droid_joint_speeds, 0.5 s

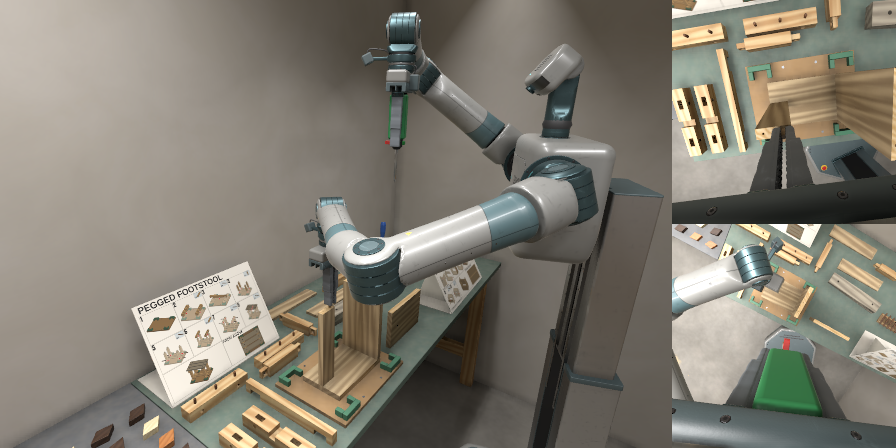R joints 126 3 -80 88 126 -100 93, 438 100 726, 1 1 -100, -2 -100 -1, 42. L joints 71 38 -78 105 75 -94 45, 587 187 293, 0 0 -100, -35 -94 0, 6. Torso joints 930. Base. Camera 305 1106 823, 27 -91 -31, -96 -28 1

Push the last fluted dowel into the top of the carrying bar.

[0.00, 0.00, 0.00, 0.01, 0.00, 0.00, 0.01, 0.75, 0.00, 0.00, 0.00, 0.01, 0.00, 0.00, 0.01, 0.83, 0.000, 0.000, 0.000, 0.000]
